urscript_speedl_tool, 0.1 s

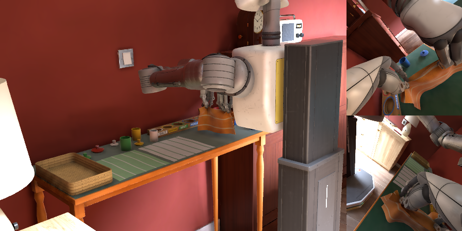R 240 458 1901, 0 100 -1, -74 0 -67, 0, tips 19 50 132, 25 63 134, 5 54 134, -12 56 131. L 146 458 2005, 0 100 0, -74 0 -67, 0, tips 18 -48 133, 24 -62 134, 3 -50 134, -11 -52 131. Base. Camera 596, -1 24 97, 100 4 0

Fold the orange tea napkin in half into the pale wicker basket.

speedl(in_tool([0.000, 0.000, 0.000, 0.00, 0.00, 0.00]), a=5) # right
rq_move(255) # right
set_thumb([0.000, 0.000, 0.000]) # right
set_index([0.000, 0.000, 0.000]) # right
set_middle([0.000, 0.000, 0.000]) # right
set_ring([0.000, 0.000, 0.000]) # right
speedl(in_tool([0.000, 0.000, 0.000, 0.00, 0.00, 0.00]), a=5) # left
rq_move(255) # left
set_thumb([0.000, 0.000, 0.000]) # left
set_index([0.000, 0.000, 0.000]) # left
set_middle([0.000, 0.000, 0.000]) # left
set_ring([0.000, 0.000, 0.000]) # left
set_base([0.000, 0.000, 0.00])
